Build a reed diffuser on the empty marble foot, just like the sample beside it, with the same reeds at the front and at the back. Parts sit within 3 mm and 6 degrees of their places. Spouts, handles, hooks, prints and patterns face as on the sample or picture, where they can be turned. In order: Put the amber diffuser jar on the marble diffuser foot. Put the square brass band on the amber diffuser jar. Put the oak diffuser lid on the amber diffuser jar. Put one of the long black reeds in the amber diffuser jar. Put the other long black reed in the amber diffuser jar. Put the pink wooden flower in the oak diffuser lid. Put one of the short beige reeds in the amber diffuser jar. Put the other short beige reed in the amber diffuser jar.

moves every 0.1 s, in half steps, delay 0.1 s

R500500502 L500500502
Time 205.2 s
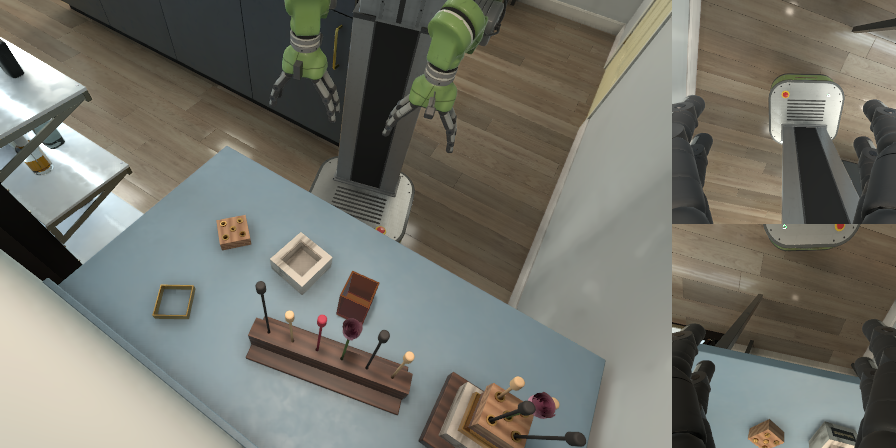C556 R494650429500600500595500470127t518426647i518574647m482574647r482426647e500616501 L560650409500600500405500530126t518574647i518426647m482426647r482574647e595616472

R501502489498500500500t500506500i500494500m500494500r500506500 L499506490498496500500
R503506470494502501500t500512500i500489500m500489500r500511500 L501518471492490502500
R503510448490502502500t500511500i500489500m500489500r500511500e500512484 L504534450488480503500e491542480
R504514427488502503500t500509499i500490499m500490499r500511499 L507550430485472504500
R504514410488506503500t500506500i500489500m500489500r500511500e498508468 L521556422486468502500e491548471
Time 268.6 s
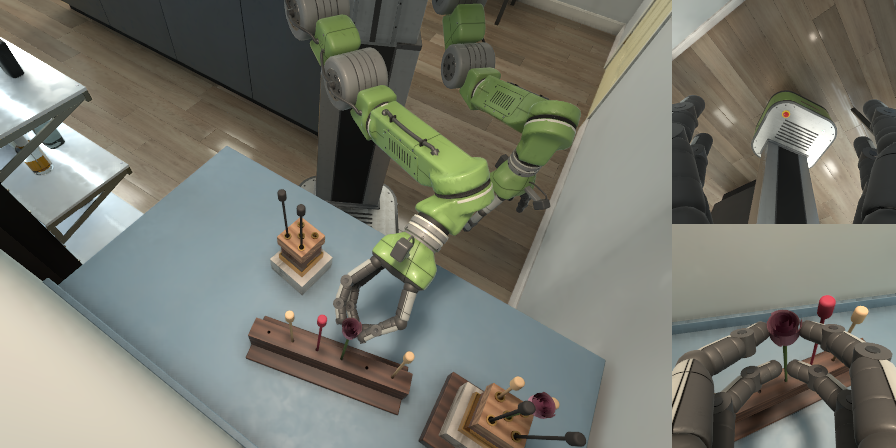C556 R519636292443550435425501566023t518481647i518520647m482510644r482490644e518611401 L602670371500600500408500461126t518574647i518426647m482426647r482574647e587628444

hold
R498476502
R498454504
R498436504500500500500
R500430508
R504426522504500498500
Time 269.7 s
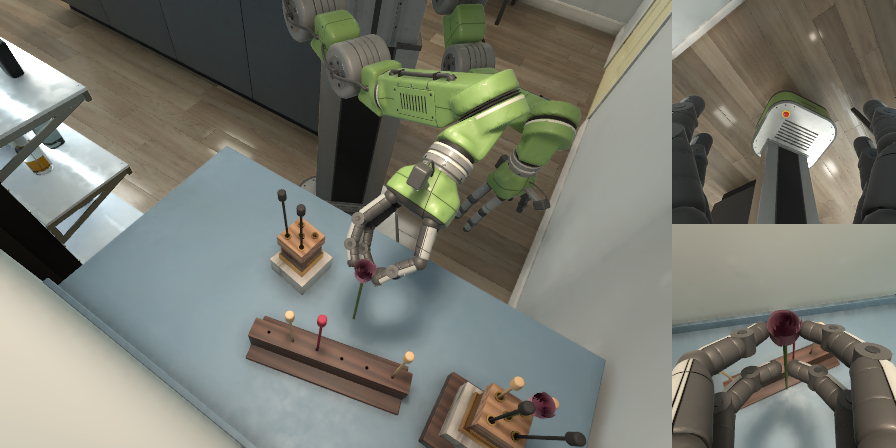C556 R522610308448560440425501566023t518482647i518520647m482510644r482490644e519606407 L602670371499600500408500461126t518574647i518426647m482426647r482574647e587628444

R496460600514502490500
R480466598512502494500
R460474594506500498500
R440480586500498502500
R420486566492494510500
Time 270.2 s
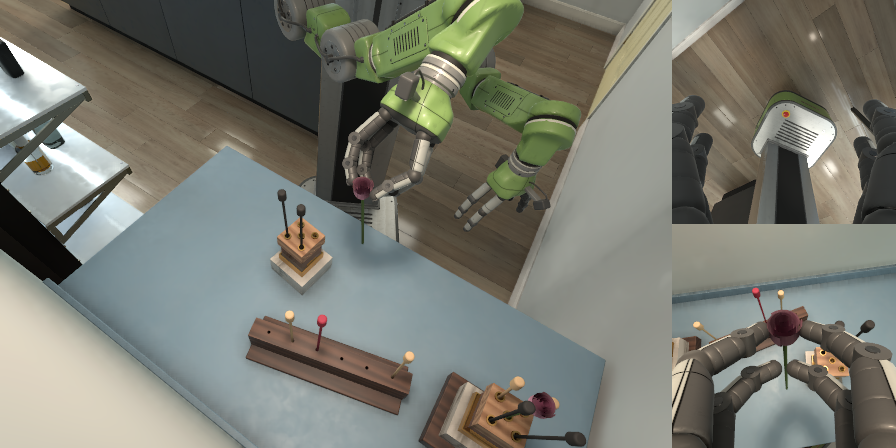C556 R518602334453568444424500565023t518482647i518520647m482510644r482490644e513608421 L602671371499600500408500461126t518574647i518426647m482426647r482574647e587628444

R408490542486490514500
R414496514484488516500
R428500496484488514500
R456510492488492510500
R482520496
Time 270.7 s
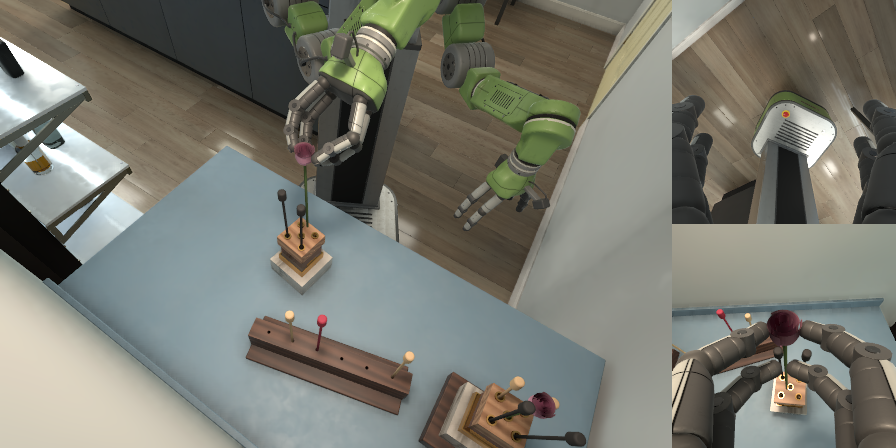C556 R497600339453555431417500556023t518482647i518520647m482510644r482490644e502621431 L602670371500600500408500461126t518574647i518426647m482426647r482574647e587628444

R496516502498500502500
hold
hold
R498498502
hold
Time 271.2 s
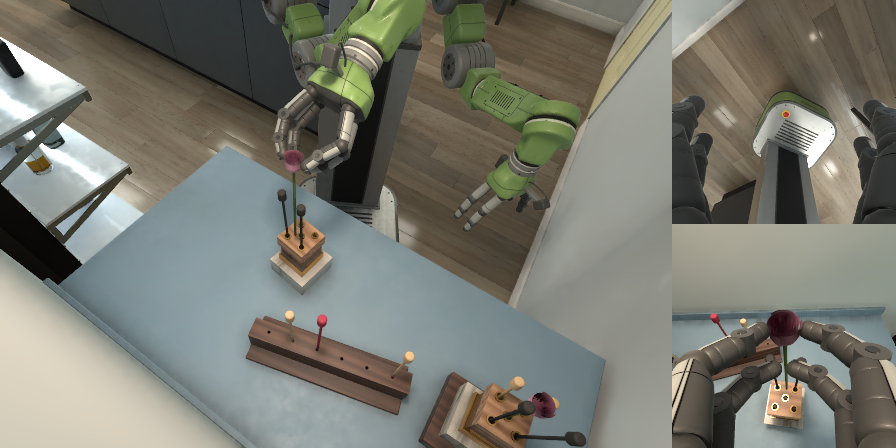C556 R496602339452553430417499556023t518482647i518520647m482510644r482490644e501623432 L602670371500600500408500461126t518574647i518426647m482426647r482574647e587628444

hold
hold
R500500500
hold
hold
hold
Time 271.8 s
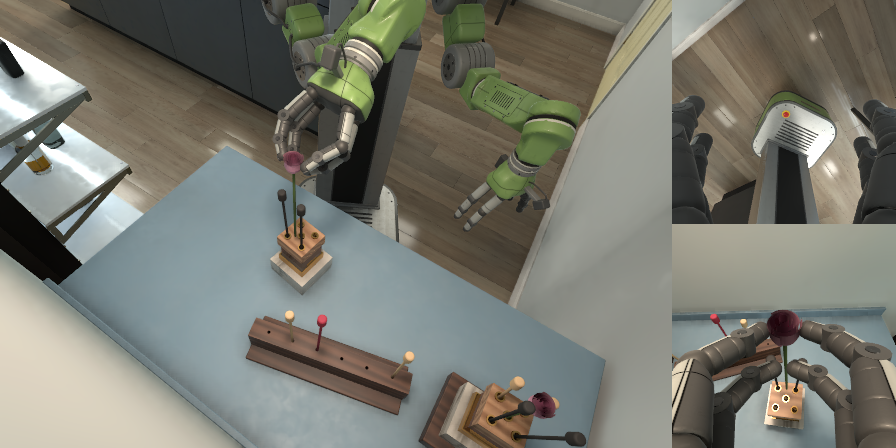C556 R496602339452553430417499556023t518482647i518520647m482510644r482490644e501623432 L602670371500600500408500461126t518574647i518426647m482426647r482574647e587628444

R504502512
R510506522498500498500
R510510520
R504516512
R500522504
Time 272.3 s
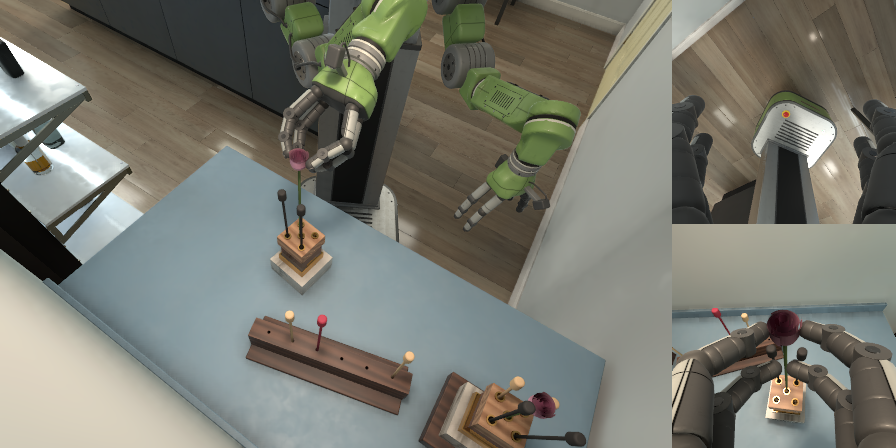C556 R498605342453553429417500556023t518482647i518520647m482510644r482490644e501625435 L602670372500600500408500461126t518574647i518426647m482426647r482574647e587628444

R500528502
R500540502
R500550502
R498554504
R498554504
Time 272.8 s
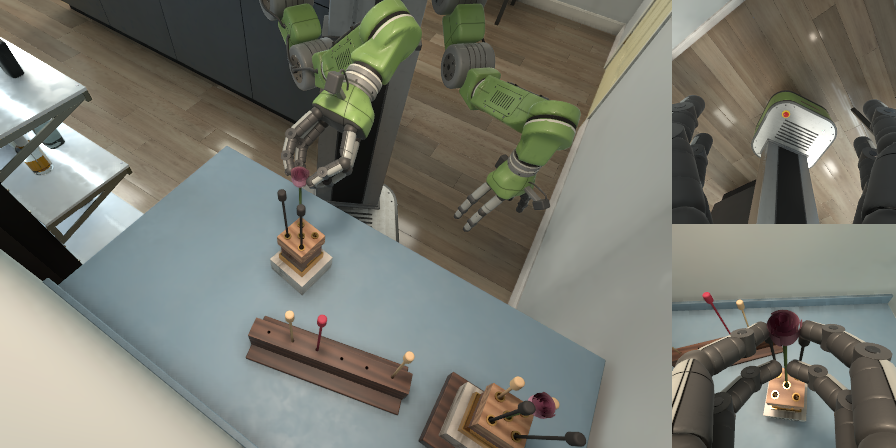C556 R498615342453553429417500556023t518482647i518520647m482510644r482490644e499629438 L602670371500600500408500461126t518574647i518426647m482426647r482574647e587628444

R498556502
R498554502
R498550502
R500544502
R500532502
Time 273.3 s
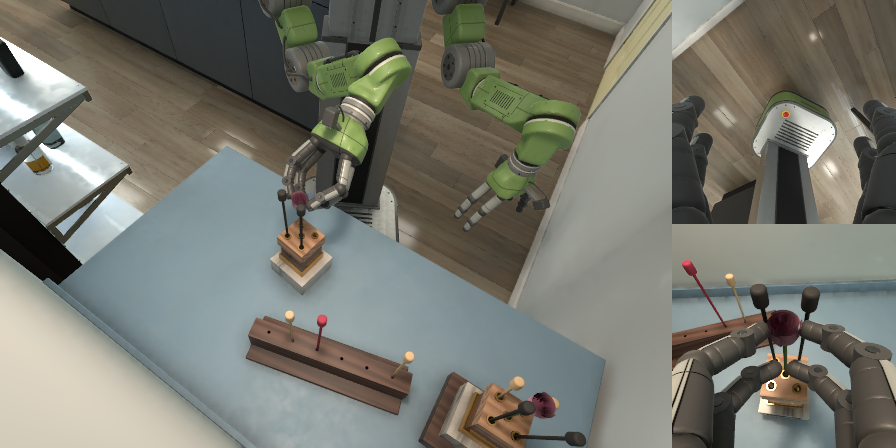C556 R498631342453553429417500556023t518482647i518520647m482510644r482490644e495636445 L602670371500600500408500461126t518574647i518426647m482426647r482574647e587628444

R500520502
hold
hold
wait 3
R500498504
hold
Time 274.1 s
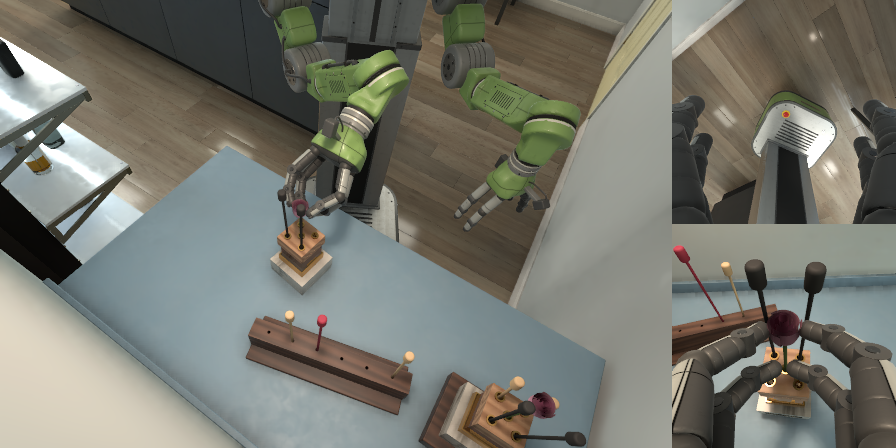C556 R498633342453553429417500556023t518482647i518520647m482510644r482490644e495636446 L602670371500600500408500461126t518574647i518426647m482426647r482574647e587628444

hold
hold
Rt500503499i500494499
Rt501500500i500499500
Rt500499500i500501500m500501500r500499500
Rt500498500i500502500m500502500r500498500
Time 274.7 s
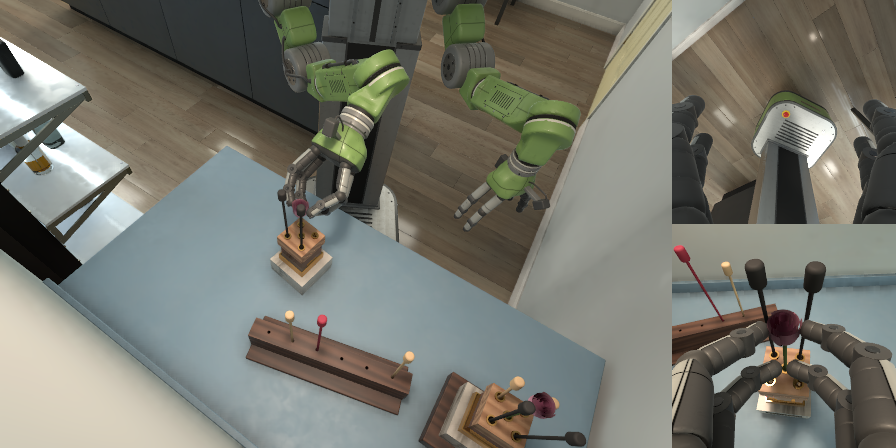C556 R498633342453553429417500556026t519480647i518521648m482510644r482490644e495636446 L602670371500600500408500461126t518574647i518426647m482426647r482574647e587628444

Ri500502499m500503500r500497500
Rt500497499i500503499m500504500r500496500
Rt500496500i500504500m500510502r500490502
Ri500502500m500511502r500490502
Rt500498500m500509502r500491502
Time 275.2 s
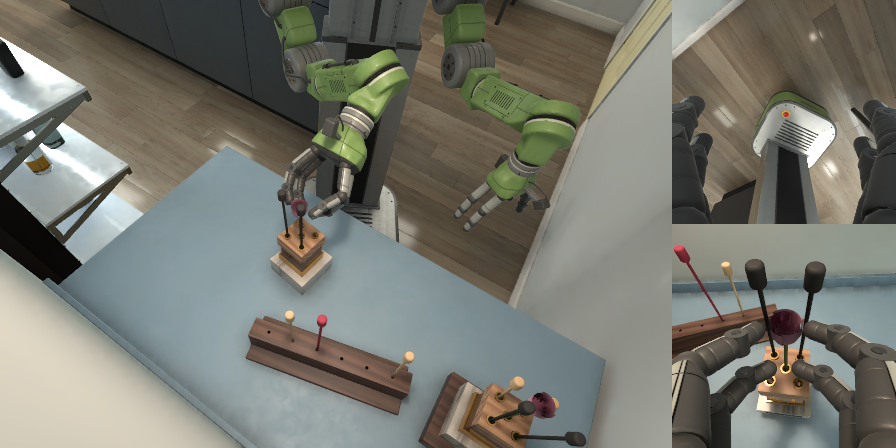C556 R498633342453553429417500556034t519476647i518525647m482518645r482481645e495636446 L602670371500600500408500461126t518574647i518426647m482426647r482574647e587628444

Rm500506501r500494501
hold
hold
R506496510
R518488524
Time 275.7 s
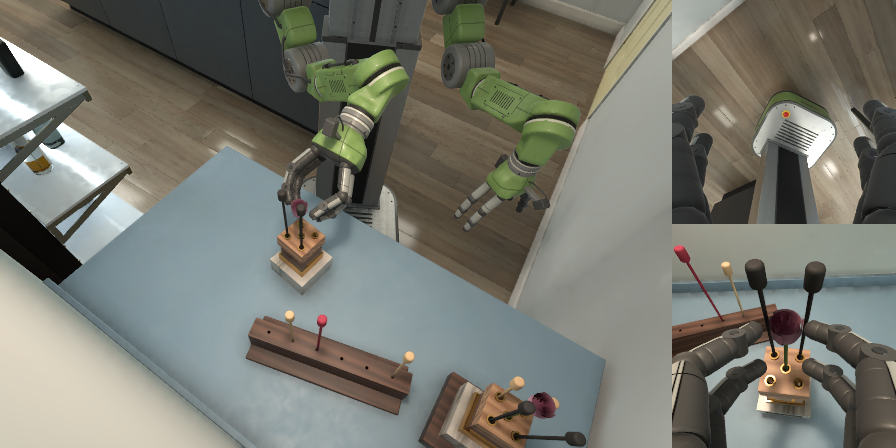C556 R499633343453553429417500556034t519475647i518525647m482524646r482476646e495636446 L602670371500600500408500461126t518574647i518426647m482426647r482574647e587628444

R538488516496500502500
R562494488490500506500
R574502456488498508500
R574506434488492508500
R568508424490488506500
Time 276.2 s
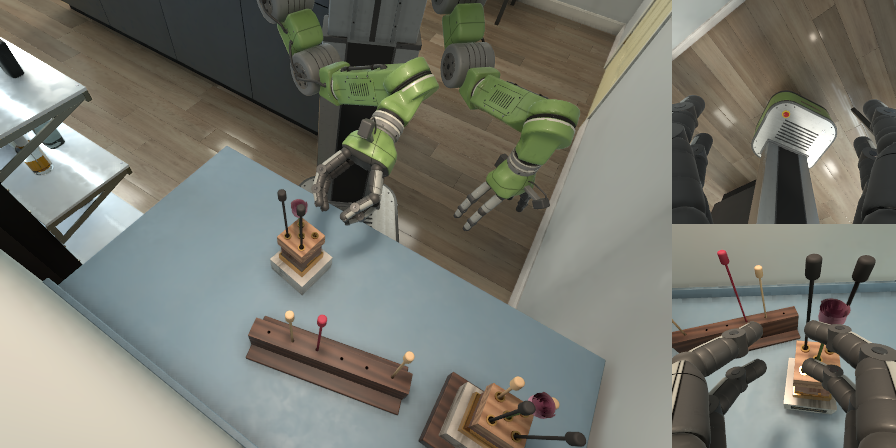C556 R515632336452544425416500554034t519475647i518525647m482524646r482476646e503635440 L602670371500600500408500461126t518574647i518426647m482426647r482574647e587628444

R564508420490486506500
R562508420490486504500
R560508418492484502500
R556510416498482500500
R552514416504482496500
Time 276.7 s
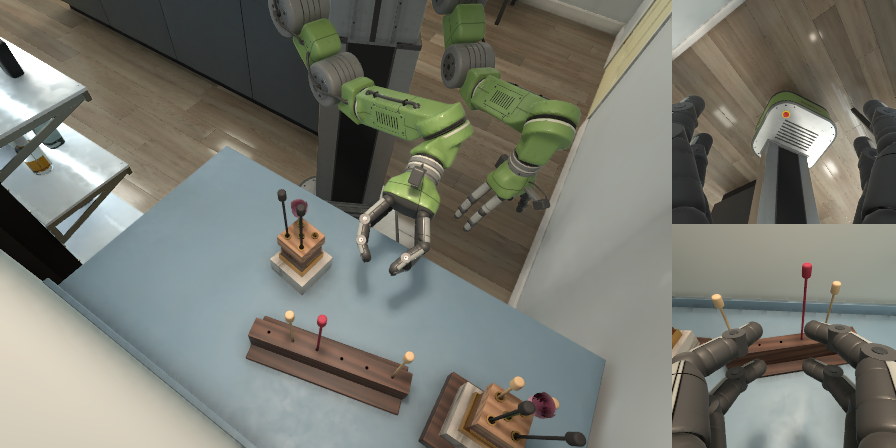C556 R531634315458538417411499545034t519475647i518525647m482524646r482476646e511631428 L602670371500600500408500461126t518574647i518426647m482426647r482574647e587628444

R544516422510484494500
R534516432514484492500
R522512448514486492500
R514508464512490494500
R506504480508494496500
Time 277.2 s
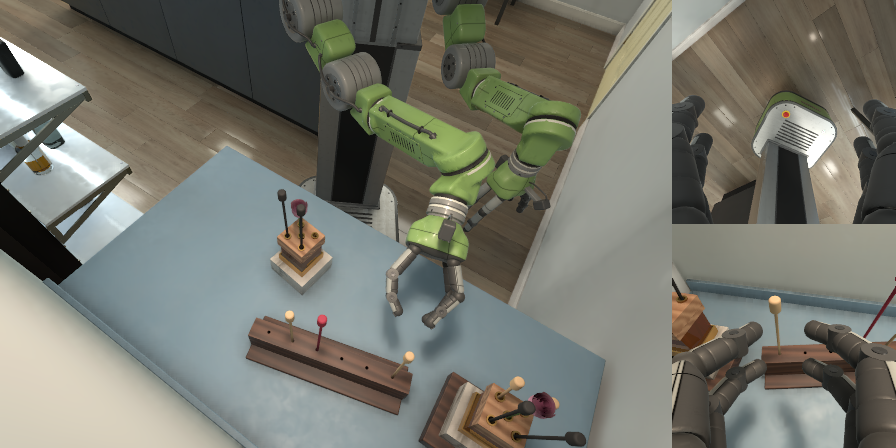C556 R541639297470548417406500534034t519475647i518525647m482524646r482476646e518621414 L602671371500600500408500461126t518574647i518426647m482426647r482574647e587628444

R500502494
hold
hold
hold
R492504486
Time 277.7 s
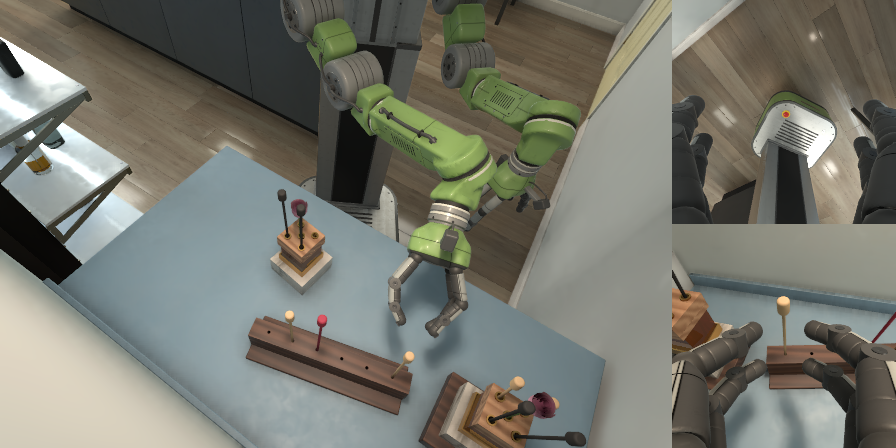C556 R542640295472550418405500532034t519475647i518525647m482524646r482476646e518619411 L602670371500600500408500461126t518574647i518426647m482426647r482574647e587628444

R488508470
R486510466
R486510468
R488510474
R490506480
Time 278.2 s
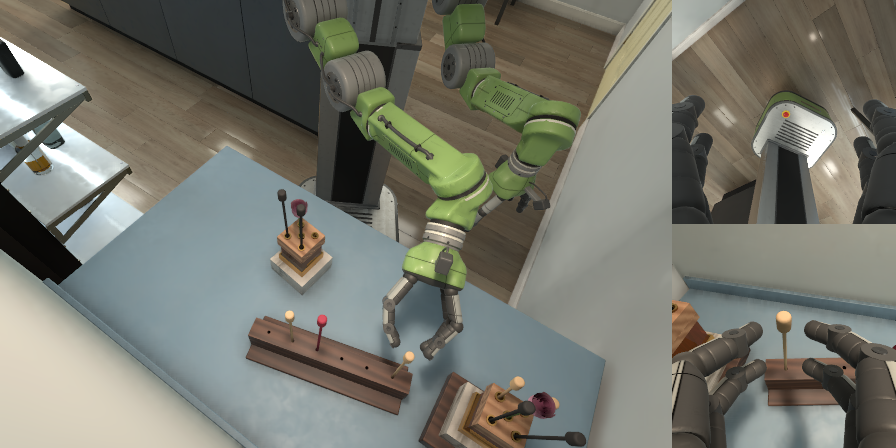C556 R539643286472550418405500532034t519475647i518525647m482524646r482476646e518615405 L602671371500600500408500461126t518574647i518426647m482426647r482574647e587628444

R492502490
hold
R498498504
hold
Rt500503500i500497500m500498501r500502501
Rt500505500i500494500m500496501r500504501
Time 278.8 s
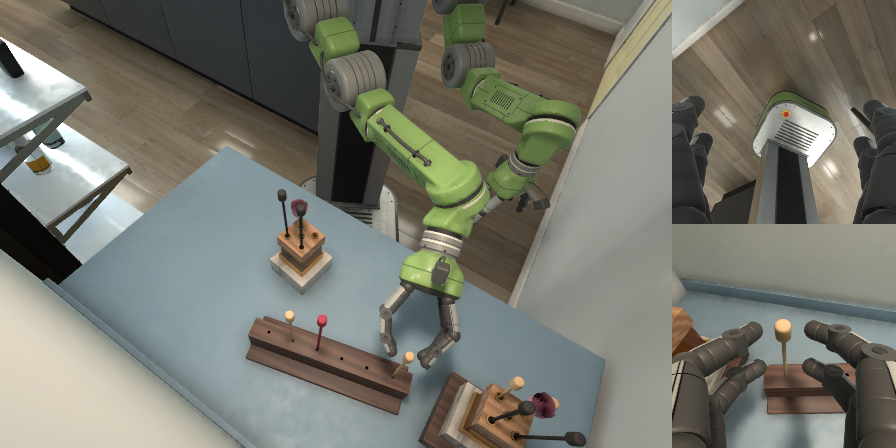C556 R539643285472550418405500532034t519475647i518525647m482524646r482476646e518614404 L602670371500600500408500461126t518574647i518426647m482426647r482574647e587628444

Rm500496500r500505500
R500498504t500505500i500494500m500494500r500506500
Rt500505500i500494500m500494500r500506500
Rt500505500i500494500m500495500r500505500
Rt500505500i500494500m500494500r500506500
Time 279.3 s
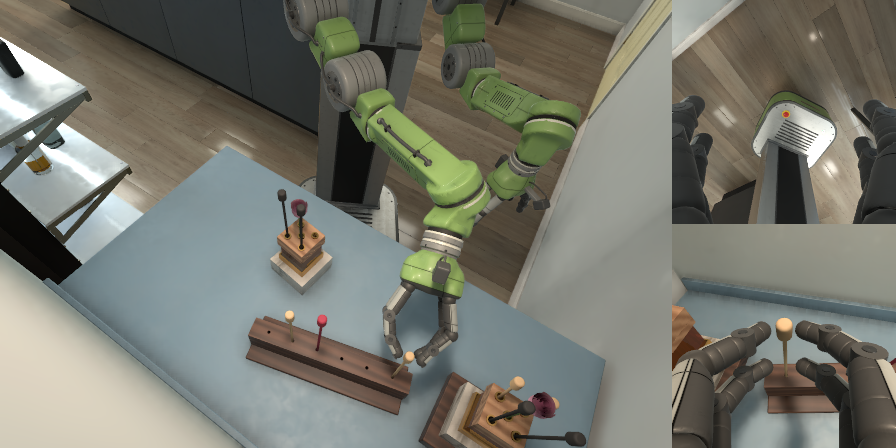C556 R539643285472550418405500532018t519483647i518517647m482517647r482483647e518614404 L602670371500600500408500461126t518574647i518426647m482426647r482574647e587628444

Rt500505500i500494500m500494500r500506500
Rt500505500i500494500m500495500r500506500
Rt500499500i500499500m500494500r500506500
Ri500499499m500494500r500506500
Rt500499499m500494499r500506499
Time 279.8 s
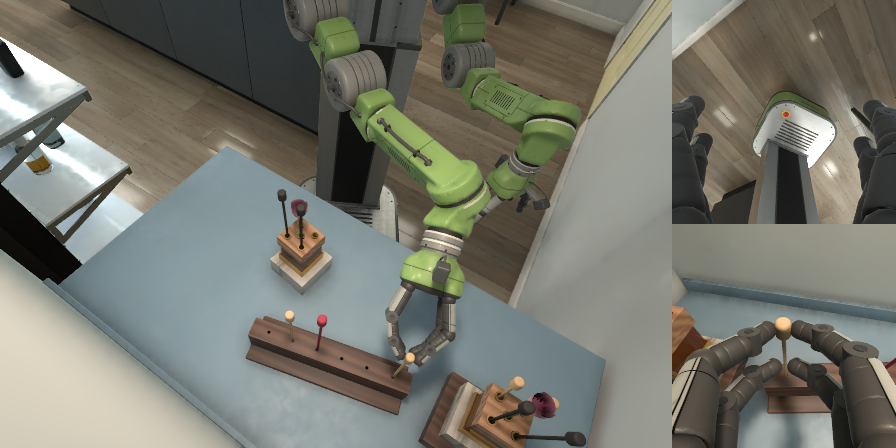C556 R539643285472550418405500532012t519485647i518513648m482509647r482492647e518614404 L602670371500600500408500461126t518574647i518426647m482426647r482574647e587628444

Rt500505499i500494498m500497499r500503499
Rt500508497i500489496m500494496r500507496
hold
Rm500494497
hold
Rt500506498
hold
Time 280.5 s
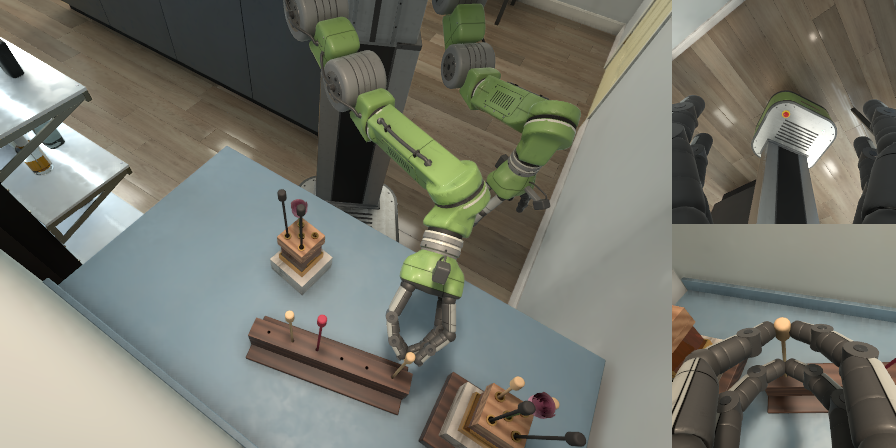C556 R539643285472550418405500532009t519487646i518512647m482507646r482494646e518614404 L602670371500600500408500461126t518574647i518426647m482426647r482574647e587628444

hold
hold
hold
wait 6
R498478502
R498456502
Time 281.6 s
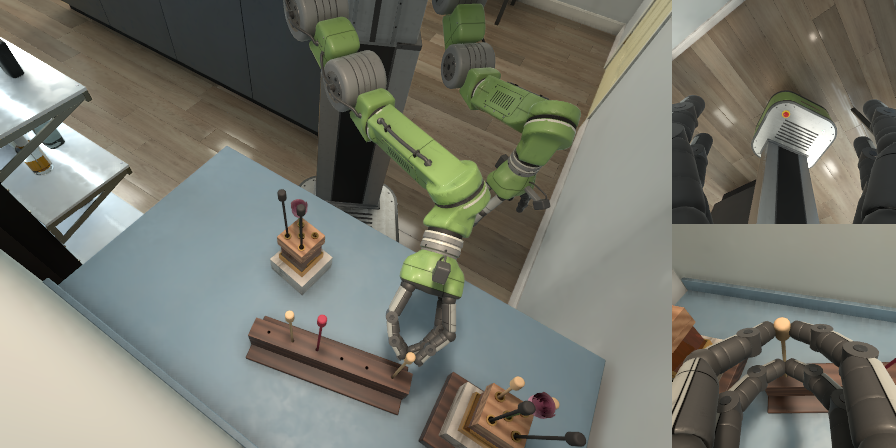C556 R539642285472550418405500532009t519487647i518512647m482507646r482494646e518614404 L602670371500600500408500461126t518574647i518426647m482426647r482574647e587628444

R498440504
R498432508
R492430518500506500500
R482436532500514500500
R468450552500524500500
